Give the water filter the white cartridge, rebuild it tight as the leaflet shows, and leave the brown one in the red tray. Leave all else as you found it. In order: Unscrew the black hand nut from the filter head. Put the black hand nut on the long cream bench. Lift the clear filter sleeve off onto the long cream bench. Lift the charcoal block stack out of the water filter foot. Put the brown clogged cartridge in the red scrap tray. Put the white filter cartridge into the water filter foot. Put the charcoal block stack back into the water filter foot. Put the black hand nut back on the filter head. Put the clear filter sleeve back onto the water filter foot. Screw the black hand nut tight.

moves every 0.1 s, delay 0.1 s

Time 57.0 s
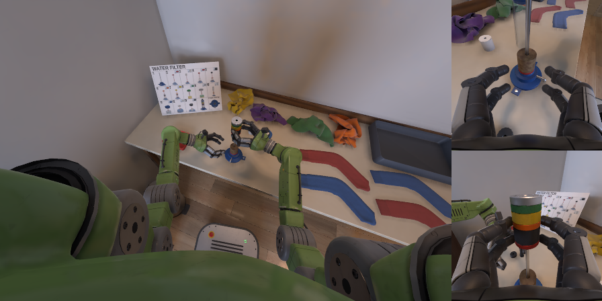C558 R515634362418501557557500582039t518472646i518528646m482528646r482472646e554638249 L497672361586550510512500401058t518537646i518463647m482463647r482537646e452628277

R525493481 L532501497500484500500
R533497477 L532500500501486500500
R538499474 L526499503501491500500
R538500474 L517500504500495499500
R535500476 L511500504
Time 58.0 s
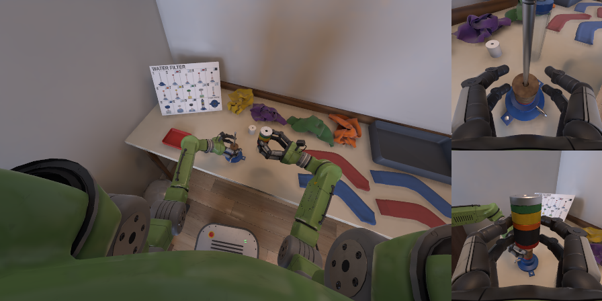C558 R543632343418500557557500582039t518472646i518528646m482528646r482472646e554638241 L514673363581550530535499406058t518537646i518463647m482463647r482537646e456631269

hold
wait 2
Lt500497500i500503500m500503500r500497500
L500500499500499500500t500492500i500508500m500508500r500492500
Lt500498500i500502500m500502500r500499500
L499499499500500500500t500496500i500507499m500507499r500493500
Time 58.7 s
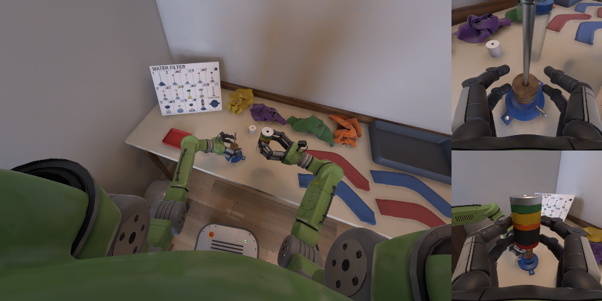C558 R543632342418500557557500582039t518472646i518528646m482528646r482472646e555638241 L514673363581550530535499406050t518532646i518467647m482467647r482533646e456631268

Li500502500m500502500r500498500
Lt500495500i500505500m500505500r500495500
Lt500495500i500505500m500505500r500495500
L500498499t500495500m500501500
R500499499 L500493499t500499499i500504499m500504499r500496499
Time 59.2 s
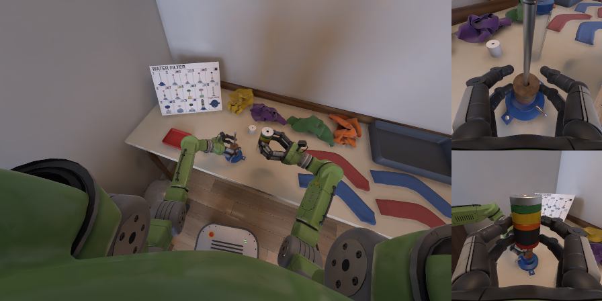C558 R543632342418500557557500582039t518472646i518528646m482528646r482472646e555638241 L514673363581550530535499406039t518528646i518472647m482470647r482529647e456631268

L500484499t500496499i500507498m500509498r500492498
L500471499t500494498i500511497m500515496r500487496
L500460499r500488497
L500452499m500513497
L500448500t500504502i500492503m500504500r500498501
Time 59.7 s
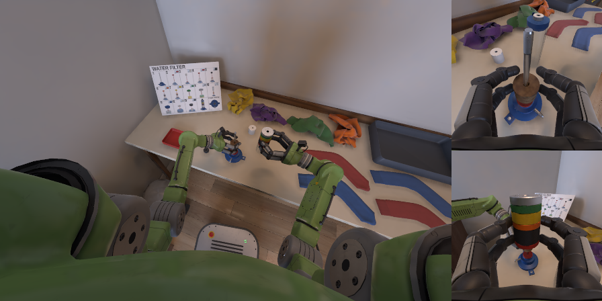C558 R543632342418500557557500582039t518472646i518528646m482528646r482472646e555638241 L514660363581550530535499406021t518521644i518483644m482471646r482527646e456627267

L500445500500501500500
L500446499m500505501
L499449499m500506500r500496500
L497454500500500500500i500499500r500495499
L488466503500499500500m500507499r500494499
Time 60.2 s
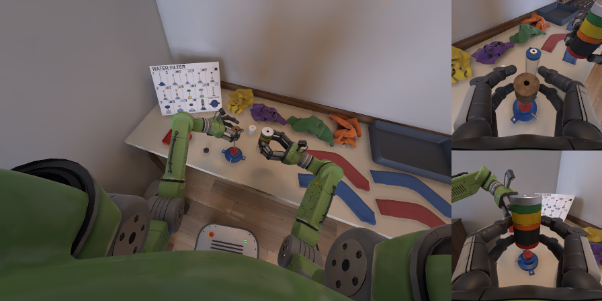C558 R543632342418500557557500582039t518472646i518528646m482528646r482472646e555638241 L514633364581550530535500406034t518525647i518475647m482472648r482529648e456619270

L477481507500498500500m500507498
L464493511500496500500r500493498
L454498514501495500500m500508498r500492498
L450503514500494500500m500508498
L450505515500494500500r500491498
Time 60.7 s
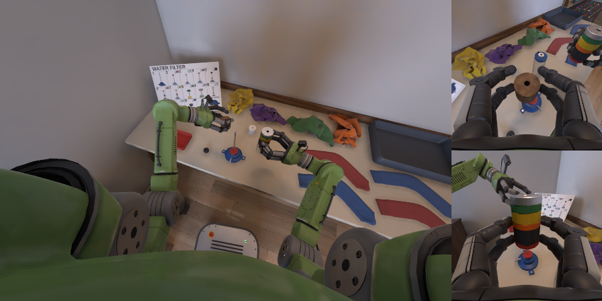C558 R543632342418500557557500582039t518472646i518528646m482528646r482472646e555638241 L497626369579550535541500409034t518525647i518475647m482472647r482529647e452617274

L450507515500494500500m500509498
L450508515500494500500m500509497r500490497
Re500499500 L452512514500494500500m500510497e487504511
L453516514501494500500r500489497
L455523513500494501500m500511497r500489497
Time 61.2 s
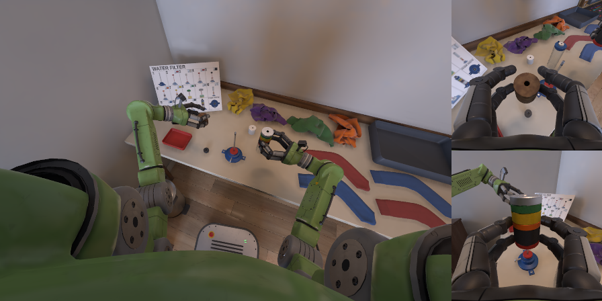C558 R543631342418500557557500582039t518472646i518528646m482528646r482472646e555637241 L471631378575550543550499414034t518525647i518475647m482472647r482528647e446617279

L458527513500494501500
L462532511500495501500m500512497r500488497
L465537510500495501500
L467540509500495500500m500513497r500487497
L469541509501496500500
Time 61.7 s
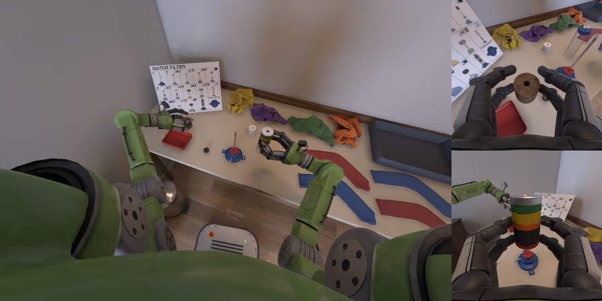C558 R543631342418500557557500582039t518472646i518528646m482528646r482472646e555637241 L450647385571550549557499418034t518525647i518475647m482472647r482528647e439620285

L470542509501496501500r500486497
L470541509500495501500m500514496
L471540508500495501500
L474536507500496501500m500515496r500485496
L480527505500497501500
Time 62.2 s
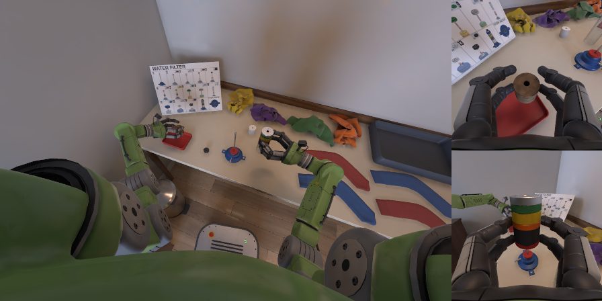C558 R543631342418500557557500582039t518472646i518528646m482528646r482472646e555637241 L434669390568549554563499422034t518525647i518475647m482472647r482528647e430622292

L488517503m500515496r500484496
L495507501500498501500m500516496
hold
Lm500517496r500483496
L501499499500500501500m500517495r500483495
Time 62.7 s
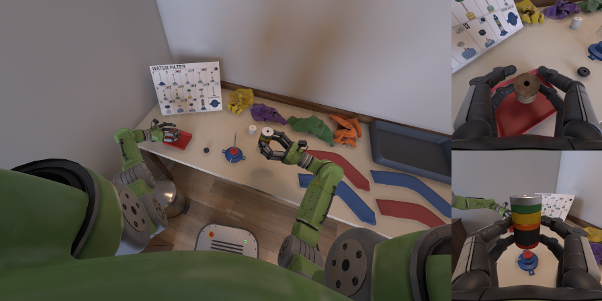C558 R543631342418500557557500582039t518472646i518528646m482528646r482472646e555637241 L429676391566549556565499424034t518525647i518475647m482472647r482528647e428622294

hold
L501499499m500518495r500482495
Lt500501500i500499500r500483495
L501502499t500504500i500496500m500515495r500485495
L501507499
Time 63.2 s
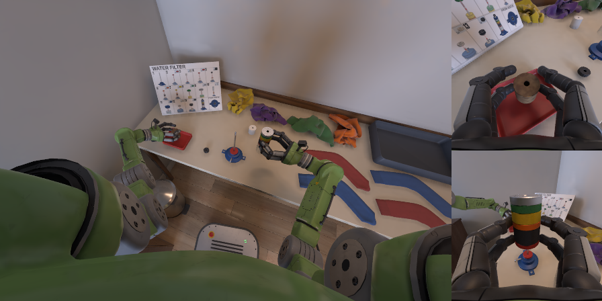C558 R543631342418500557557500582039t518472646i518528646m482528646r482472646e555637241 L429676392566550556565500424035t518526647i518474647m482472647r482528647e428622294

L501513499r500486495
L500518499i500499500m500514496
L500517498r500486496
L500512499
L500506499r500487496
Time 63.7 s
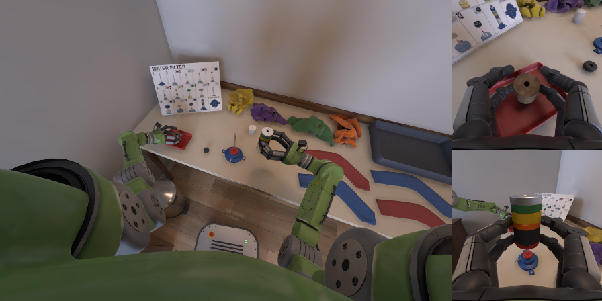C558 R543631342418500557557500582039t518472646i518528646m482528646r482472646e555637241 L429684391566550556565500424042t518529647i518471647m482472646r482528646e426622297

hold
Lm500513496r500487497
hold
Lm500512497
Lt500506500i500494500m500506498r500494499
Lt500511500i500489500m500499499r500501500
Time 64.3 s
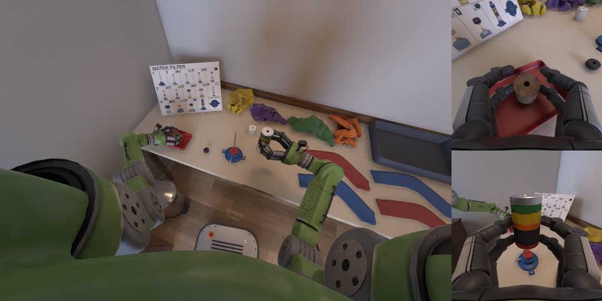C558 R543631342418500557557500582039t518472646i518528646m482528646r482472646e555637241 L429685392566550556565500424043t518530647i518470647m482472646r482528646e426622297

Lm500497499r500503500
Lm500495499r500505500
Lm500494500r500507500
Lm500493501r500508500
L500497499m500493501r500507501
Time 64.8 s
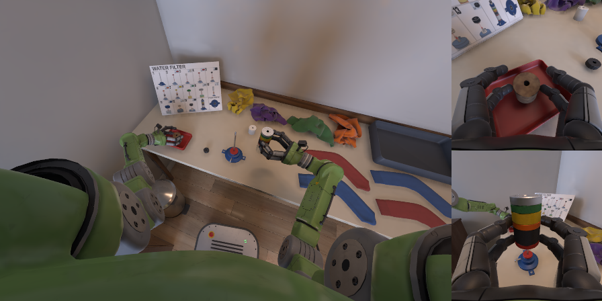C558 R543631342418500557557500582039t518472646i518528646m482528646r482472646e555637241 L429685391566550556565500424063t518540647i518461647m482465646r482535646e426623297

Lm500495501r500505501
L501494499
L501488499
L502478499
L504468499
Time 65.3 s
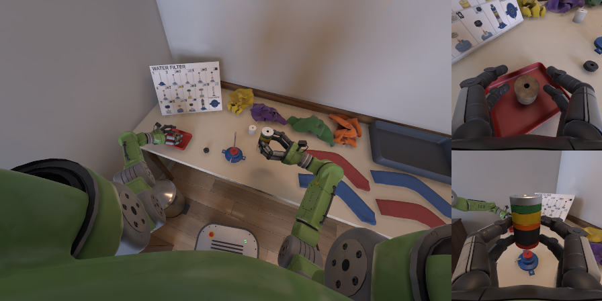C558 R543631342418500557557500582039t518472646i518528646m482528646r482472646e555637241 L429680391566550556565500424063t518540647i518460647m482461647r482539647e427622295

L515468500500501500500
L529476501500502500500
L543485502500503499500
L552490503500503499500
L555492503501503500500
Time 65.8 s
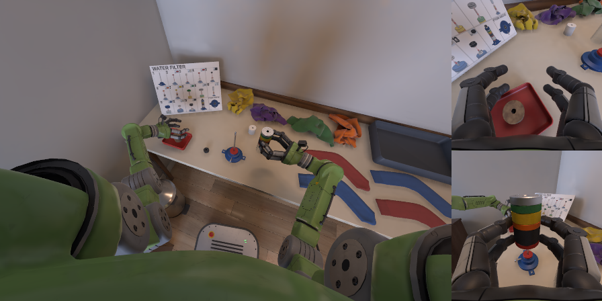C558 R543631342418500557557500582039t518472646i518528646m482528646r482472646e555637241 L446669393567550554563499422063t518540647i518460647m482461647r482539647e437623291

L555492503501503500500
L555492503500503499500
L556492503500503499500
L555493504501503500500
L555494503500503500500
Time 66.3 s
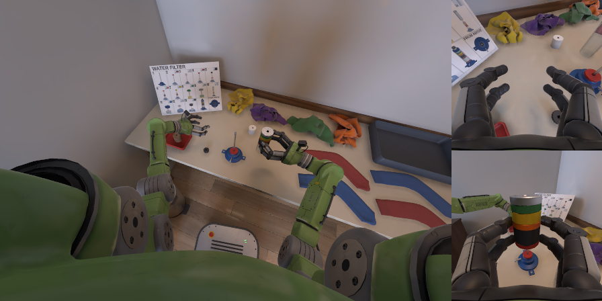C558 R543631342418500557557500582039t518472646i518528646m482528646r482472646e555637241 L475666395570551551559500419063t518540647i518460647m482461647r482539647e447625288

L555494504500503499500
L555495504
L555495504501502500500
L555495504501503500500
L555496504500503500500
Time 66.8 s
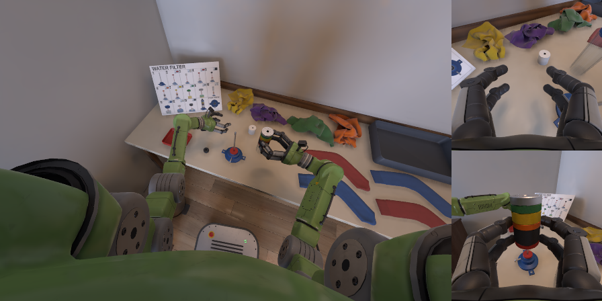C558 R543631342418500557557500582039t518472646i518528646m482528646r482472646e555637241 L504663398572550547555500416063t518540647i518460647m482461647r482539647e456624291

L555497504500503500500
L552496504
L549497503500502500500
L539497502
L525497502500501499500
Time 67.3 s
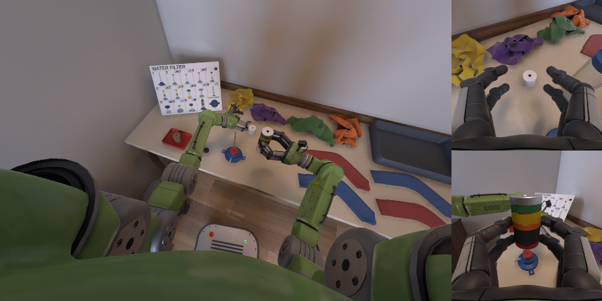C558 R543631342418500557557500582039t518472646i518528646m482528646r482472646e554637241 L531662400574551544551500414063t518540647i518460647m482461647r482539647e465621297

L512498501
Ri500487496r500511498 L504499499
L500499499501500500500
hold
hold
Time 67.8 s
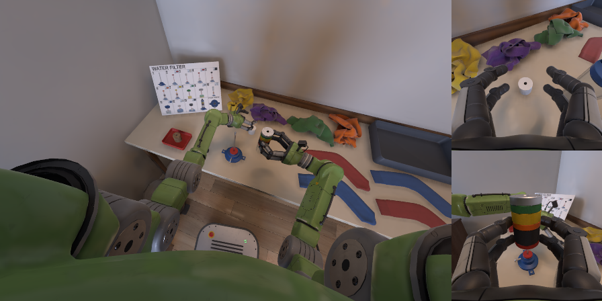C558 R543631342418500557557500582039t518472646i518528646m482527646r482472646e554637241 L535662400575550544551500414063t518540647i518460647m482461647r482539647e467620298

R500501499 L499501499
R500507499e501506501 L499507499e500508502
R499516499e501514501 L499516499e500516502
R499523499e500520501 L499523499e500521502
R499524499e500521501 L499523500500500500500e500521502
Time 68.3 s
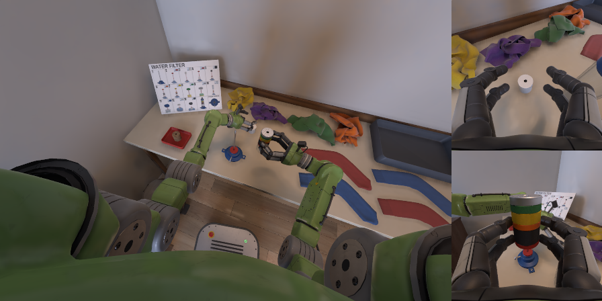C558 R543633342418500557557500582039t518472646i518528646m482527646r482472646e554637241 L534663400575550544551500414063t518540647i518460647m482461647r482539647e467621299

R500522499e501521501 L499522499e500521502
R500519499e501521501 L500519499e500520501
R500513499e501520501 L500513498e500519500
hold
R499499499 L499500499
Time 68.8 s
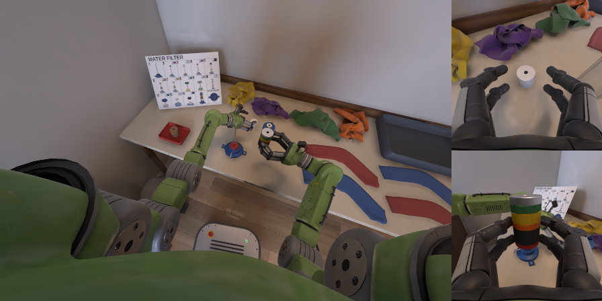C558 R543632342418500557557500582039t518472646i518528646m482527646r482472646e554637241 L534662400575550544551500414063t518540647i518460647m482461647r482539647e467621298

hold
hold
hold
L503502501t500497500i500503500m500502500r500498500
L507506504t500496499i500506499m500506499r500494499
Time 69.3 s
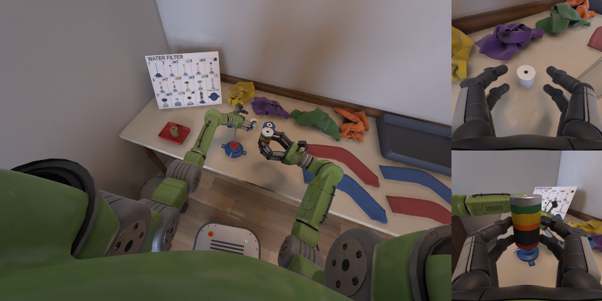C558 R543632342418500557557500582039t518472646i518528646m482527646r482472646e554637241 L535663400575550544551500414063t518540647i518461647m482461647r482539647e467621299

L513511508t500498500i500502500m500502500r500498500
L518516510t500497500i500504500m500504500r500495500
L518515510t500500501i500499500m500499500r500501500
L513511508i500499500m500499500
L509507505t500501500
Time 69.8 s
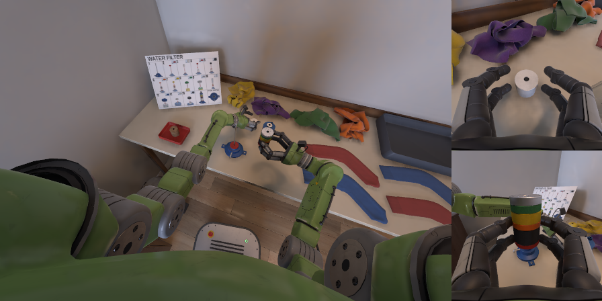C558 R543632342418500557557500582039t518472646i518528646m482527646r482472646e554637241 L543670405575550543550500414056t518536647i518464646m482464646r482536647e472618307

L507504502
hold
L501499500
L499500499
hold
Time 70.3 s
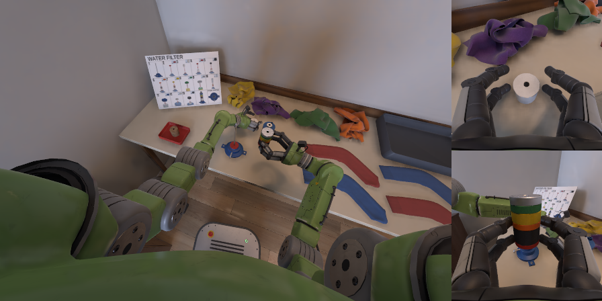C558 R543632342418500557557500582039t518472646i518528646m482527646r482472646e554637241 L545671406575550544551500414057t518537647i518463646m482463646r482537647e474617309

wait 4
L499499499
hold
hold
Lt500494500i500506500m500505500r500494500
Lt500489500i500511500m500511500r500489500
Lt500497500i500504500m500504500r500495500
Lt500494498i500510498m500510498r500490498
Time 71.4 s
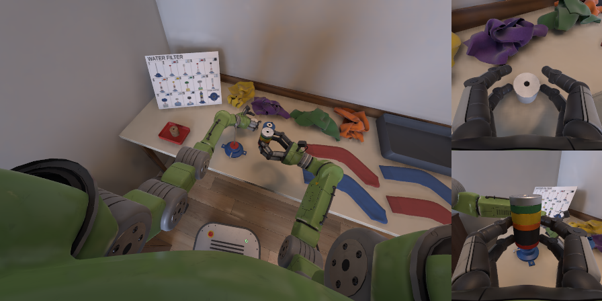C558 R543632342418500557557500582039t518472646i518528646m482527646r482472646e554637241 L545671406575550544551500414043t518529647i518470647m482470646r482530647e473617309

Lt500497500i500503500m500500501r500499500
Lt500497500i500503500m500503500r500496500
Lt500496500i500505499m500508499r500492499
Lt500493498i500511497m500514496r500486496
Ri500488497m500489498r500512497 L499497499t500493498
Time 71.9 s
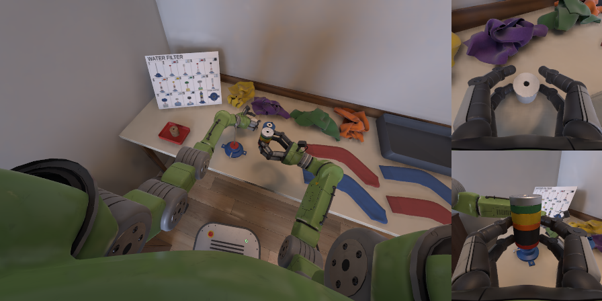C558 R543632342418500557557500582039t518472646i518528646m482527646r482472646e554637241 L545671406575550544551500414030t518524646i518478645m482471646r482528647e473617309

L499495499
Lm500513497
Lt500505502i500491503m500504500r500498500
Lm500505500r500497501
Lt500505502m500506500
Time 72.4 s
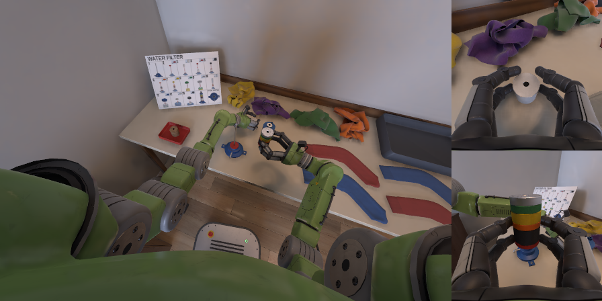C558 R543632342418500557557500582039t518472646i518528646m482528646r482472646e554637241 L544670406575550544551500414029t518523646i518478646m482470647r482529647e473617309

Lm500507500r500495500
R499495499 L500494498m500507499
R499488499e501490501 L500487498m500508499r500493499e500490500
R500480499e501481501 L499479499r500492499e500480501
R500474499e501476501 L499472500m500509498e500475502
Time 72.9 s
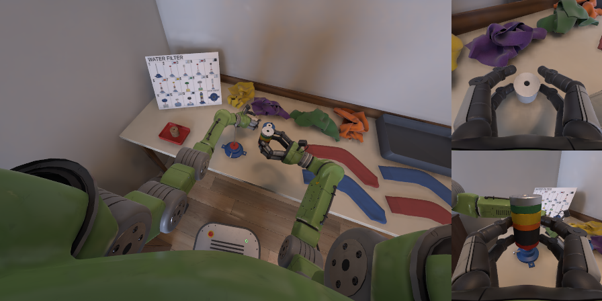C558 R543631342418500557557500582039t518472646i518528646m482528646r482472646e554637241 L545669406575550544551500414034t518525647i518475646m482472648r482529648e473616308

R499474498e501477501 L499473499r500491498e500476501
R499476499e501477501 L500475499m500510498r500490498e500476501
R499482499e500478501 L499482498e501477502
R500490499e501485501 L499490499m500511497r500489497e501485502
hold
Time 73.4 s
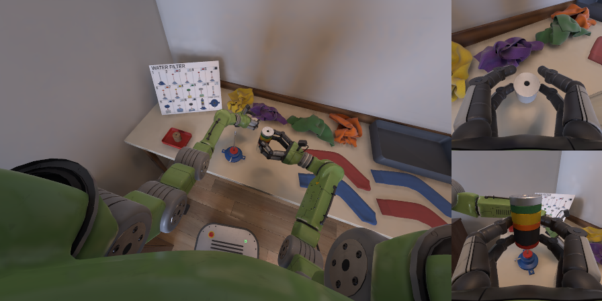C558 R543632342418500557557500582039t518472646i518528646m482528646r482472646e554637241 L544670406575550544551500414034t518525647i518475646m482472648r482529648e473617309

Lm500512497r500488497
Lr500488497
R499498499 Lr500487496
L499498498m500513496
L497495495m500514496r500486496
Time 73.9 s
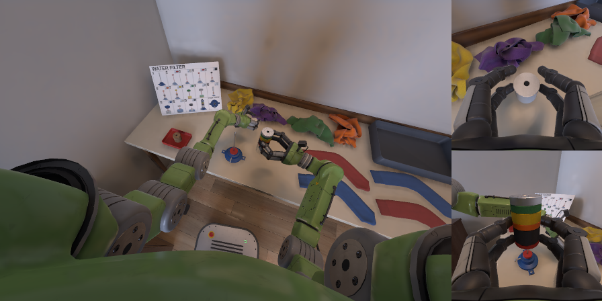C558 R543632342418500557557500582039t518472646i518528646m482528646r482472646e554637241 L544670406575550544551500414034t518525647i518475646m482471647r482528647e473617308

L494492490
L489482484500501500500r500486496
L485472478500503500500m500515495r500485496
L482464475500505500500m500516495
L481461473500506500500r500484496
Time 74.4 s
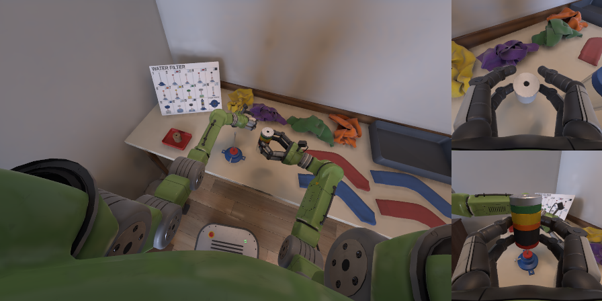C558 R543632342418500557557500582039t518472646i518528646m482528646r482472646e554637241 L538659398576550541548500412034t518525647i518475646m482472647r482528647e468620298

L480459473500506500500m500517495
L481459473500506499500
L481459473500506499500m500518495r500483496
L481459472500506500500
L481460472500505500500m500519495r500482496
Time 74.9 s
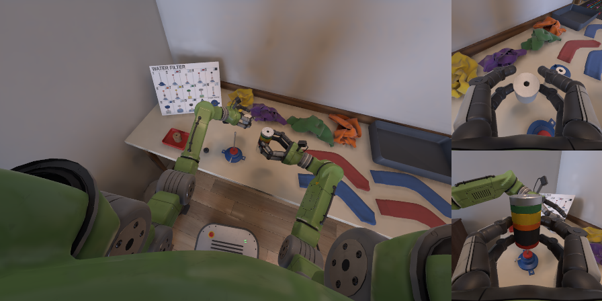C558 R543632342418500557557500582039t518472646i518528646m482528646r482472646e555637241 L528638384579550535540501408034t518525647i518475646m482472647r482528647e462618287

L481462472500505500500
L479472470m500520494r500481495
L478483468499503500500
L479495469m500521494
L481502473r500480494
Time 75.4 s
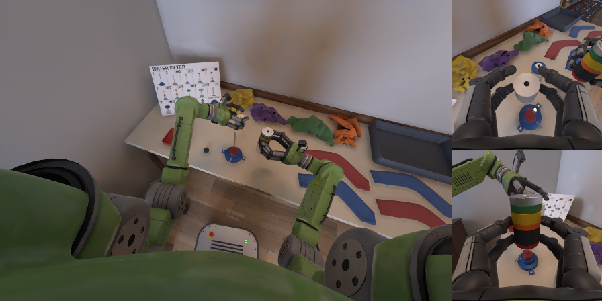C558 R543632342418500557557500582039t518472646i518528646m482528646r482472646e555637241 L517626368581550531536501407034t518525647i518475646m482472647r482528647e457617275

L488507481
L494510491m500522493r500479494
L499507497
hold
L500500499m500523493r500478493
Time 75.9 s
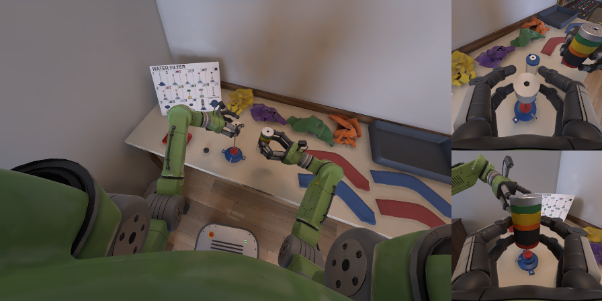C558 R543632343418500557557500582039t518472646i518528646m482528646r482472646e555637241 L514630364581550530535500406034t518525647i518475646m482472647r482528647e456619270

hold
Lm500524493r500477493
Ri500489498m500488497 L499500498
L499502499
L500503500m500525492r500476492
L500504500
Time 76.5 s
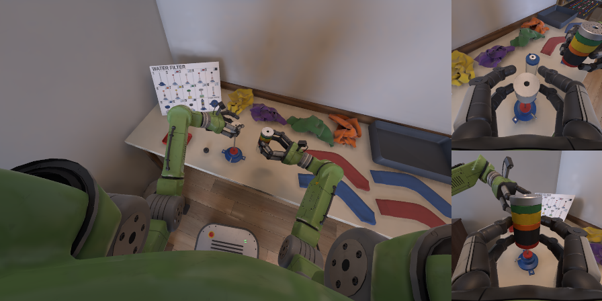C558 R543632343418500557557500582039t518472646i518528646m482528646r482472646e555637241 L514630364581550530535500406034t518525647i518475646m482472647r482528647e456619270

L500504499m500526492
L500504499r500475492
L500503499m500526491
L499503499m500527491
L499503499r500474491
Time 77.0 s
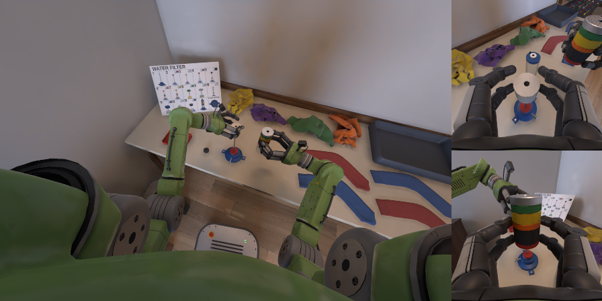C558 R543632342418500557557500582039t518472646i518528646m482528646r482472646e555637241 L514633364581550530535500406034t518525647i518475646m482472647r482528647e456620270

L500503499
Lm500528490
Lr500473491
hold
Lr500472490
Lt500502500i500498500m500527490r500474491
L499503499t500503500i500497500m500526490r500475491
